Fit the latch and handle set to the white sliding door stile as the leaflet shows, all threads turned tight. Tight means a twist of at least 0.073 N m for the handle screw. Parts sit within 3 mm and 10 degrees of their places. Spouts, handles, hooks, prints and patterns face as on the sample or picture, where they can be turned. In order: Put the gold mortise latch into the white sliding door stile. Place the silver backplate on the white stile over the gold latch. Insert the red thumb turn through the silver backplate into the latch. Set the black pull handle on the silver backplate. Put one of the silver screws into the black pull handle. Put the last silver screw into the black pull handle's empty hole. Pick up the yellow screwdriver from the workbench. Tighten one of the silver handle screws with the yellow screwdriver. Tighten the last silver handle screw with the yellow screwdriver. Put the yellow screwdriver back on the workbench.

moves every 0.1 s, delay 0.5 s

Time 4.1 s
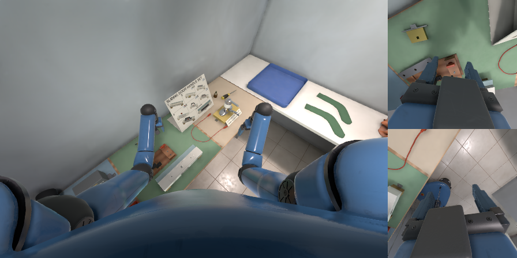C558 R592682356500600500600500509094e568648284 L442694367496600505596502527059e450644285

L455525504506488502500
L467518503504492501500
L479511502503495501500
L490504502
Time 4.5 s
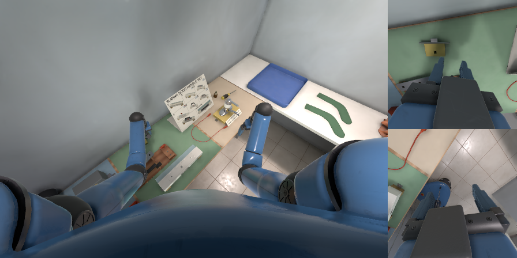C558 R592682356500600500600500509094e568648284 L419707369491599512588503547041e443644284

hold
hold
hold
hold
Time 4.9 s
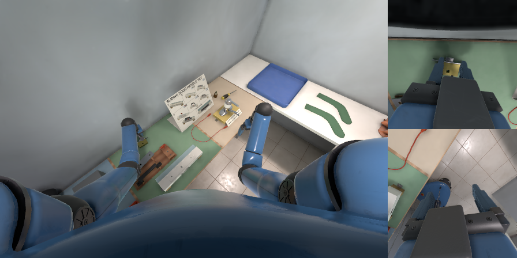C558 R592682356500600500600500509094e568648284 L402717371487598517580500560041e436641287

hold
hold
L501500501
hold
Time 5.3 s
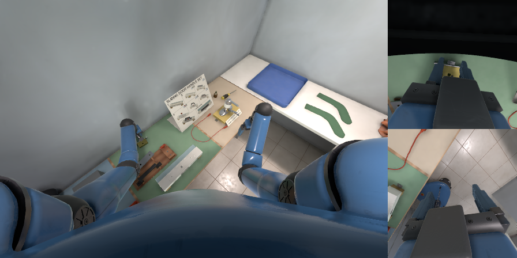C558 R592682356500600500600500509094e568648284 L401718371486597518580500560041e436641288

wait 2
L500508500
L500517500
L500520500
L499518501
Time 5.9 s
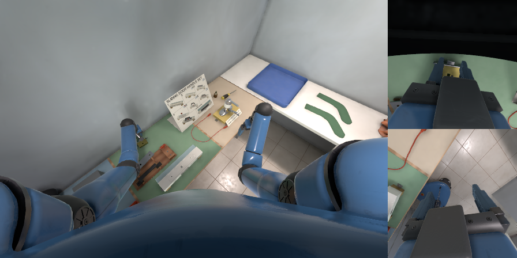C558 R592682356500600500600500509094e568648284 L401718371486597518580500560041e436641288

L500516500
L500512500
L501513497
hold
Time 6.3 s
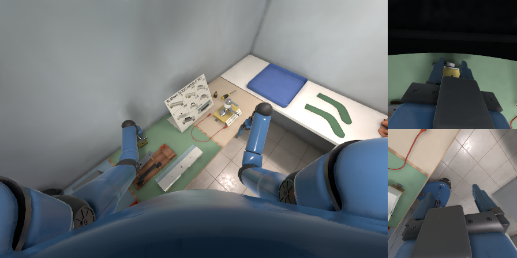C558 R592682356500600500600500509094e568648284 L401723371486597518580500560041e435640289

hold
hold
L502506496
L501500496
